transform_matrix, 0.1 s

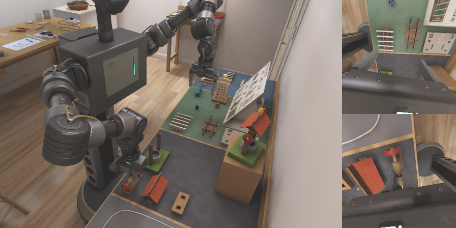R 390 -245 52, 0 0 -100, -99 -17 0, 16. L 420 240 253, 0 0 -100, 100 0 0, 110. Base. Camera 809 -685 823, -41 69 -60, 83 55 6
right matrix: 0.166 -0.986 0.004 0.390 -0.986 -0.166 0.004 -0.245 -0.003 -0.005 -1.000 0.052; gripper: 0.016
left matrix: 0.004 1.000 0.000 0.420 1.000 -0.004 -0.002 0.240 -0.002 0.000 -1.000 0.253; gripper: 0.110
base: 0.000 0.000 0.000

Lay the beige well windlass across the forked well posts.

right matrix: 0.166 -0.986 0.002 0.389 -0.986 -0.166 0.002 -0.244 -0.002 -0.002 -1.000 0.106; gripper: 0.009
